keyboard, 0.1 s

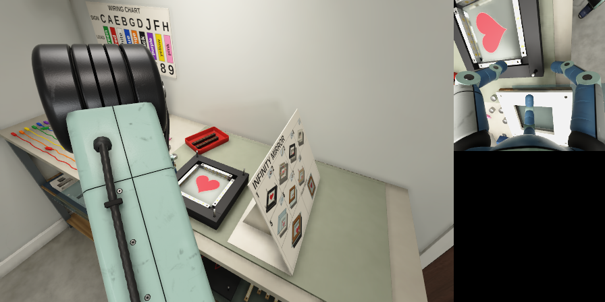R -205 494 493, 32 94 8, -88 33 -35, 81, tips 0 -49 147, 42 24 146, -41 24 146. Base. Camera 1445, 2 61 79, 100 -3 0

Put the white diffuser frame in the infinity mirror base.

> a14 r1 k3 q9 j1
